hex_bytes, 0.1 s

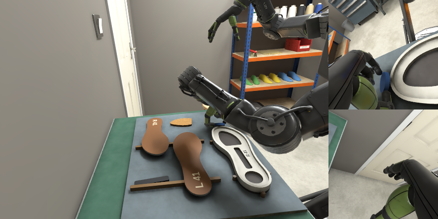R 265 101 923, 0 100 0, -96 0 28, 96, tips 15 -12 123, 21 106 124, 4 106 125, -13 107 122, -28 104 102. L 175 373 619, 0 100 0, -95 0 -32, 21, tips 17 -22 106, 17 -71 108, 6 -45 63, -11 -43 56, -22 -42 51. Base. Camera 394, -3 42 90, 100 8 0

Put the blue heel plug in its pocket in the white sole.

80080080080080080000080080080080080080080080080080080080080080080083681576E7FC7917C1EF7800800800800800800800800800800800800800800800800800800
